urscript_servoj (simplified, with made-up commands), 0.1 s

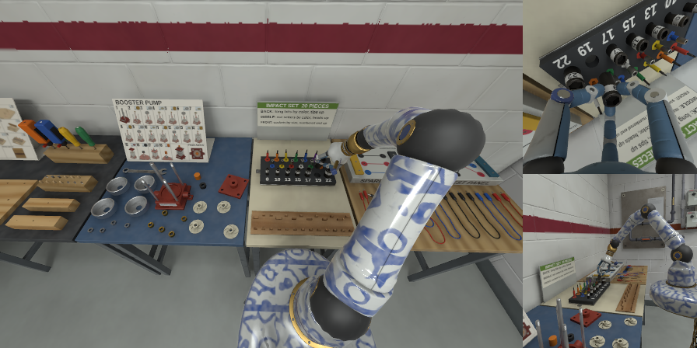R joints 31 32 13 103 34 35 -86, 591 -97 120, 40 30 -87, 68 54 50, 22, tips 0 -17 144, 17 9 145, -17 10 146. Torso joints 539. Base. Camera 16 154 727, 63 2 -78, 3 -100 0
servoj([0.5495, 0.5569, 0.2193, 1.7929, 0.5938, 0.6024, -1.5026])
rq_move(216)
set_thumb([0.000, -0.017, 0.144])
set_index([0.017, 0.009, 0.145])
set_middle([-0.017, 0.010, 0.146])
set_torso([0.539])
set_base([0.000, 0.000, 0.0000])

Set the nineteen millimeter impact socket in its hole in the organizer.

servoj([0.5743, 0.6223, 0.2421, 1.7918, 0.5828, 0.5921, -1.5863])
rq_move(243)
set_thumb([0.000, -0.004, 0.138])
set_index([-0.009, 0.000, 0.130])
set_middle([0.009, 0.000, 0.130])
